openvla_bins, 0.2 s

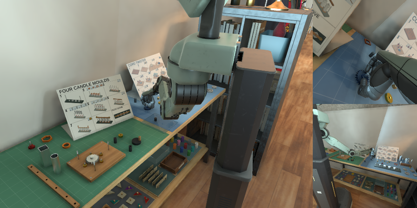R -63 21 1661, -3 88 48, -71 -35 61, 13, tips 22 34 129, 23 79 130, 8 52 89, -13 49 79. Base. Camera 821, 3 -88 -47

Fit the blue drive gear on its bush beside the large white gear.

128 130 129 128 128 128 30 128 128 128 128 128 128 128 128 128 128 128 128 128 128 128
